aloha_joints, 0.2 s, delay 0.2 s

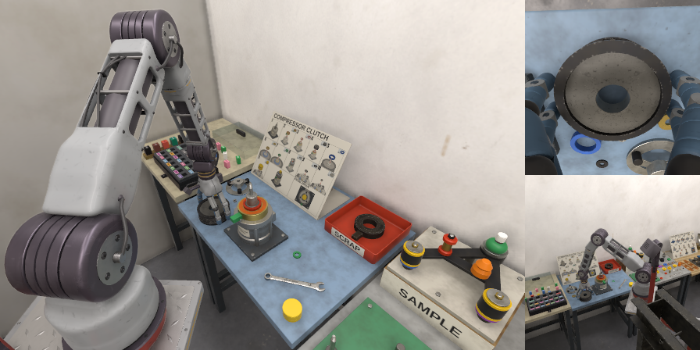R joints 5 51 110 1 18 -47, 759 -41 28, 0 1 -100, 75 66 1, 124, tips 19 -70 147, 18 70 147, -18 70 146, -18 -70 147. Torso joints 479. Base. Camera -16 -313 709, 82 9 -56, 7 -100 -6
[0.084, 0.892, 1.926, 0.025, 0.320, -0.825, 0.98, 0.019, -0.070, 0.147, 0.018, 0.070, 0.147, -0.018, 0.070, 0.146, -0.018, -0.070, 0.147, 0.479, 0.000, 0.000, 0.000]

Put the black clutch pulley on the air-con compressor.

[0.084, 0.898, 1.925, 0.025, 0.315, -0.826, 0.86, 0.019, -0.063, 0.147, 0.018, 0.061, 0.147, -0.018, 0.063, 0.147, -0.018, -0.060, 0.147, 0.479, 0.000, 0.000, 0.000]
